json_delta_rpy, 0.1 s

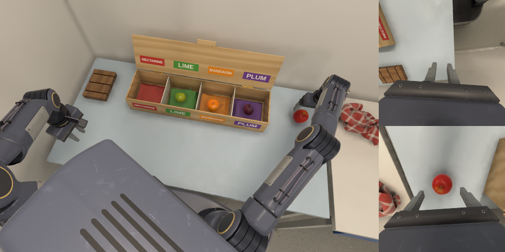R 644 -485 92, 10 1 -99, 0 100 1, 92. L 281 401 242, 0 -1 -100, -98 20 0, 26. Base. Camera 37 -58 1003, 42 8 -90, 19 -98 0

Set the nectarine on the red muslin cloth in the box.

{"right": {"position": {"x": 0.6, "y": -0.6, "z": -5.4}}}
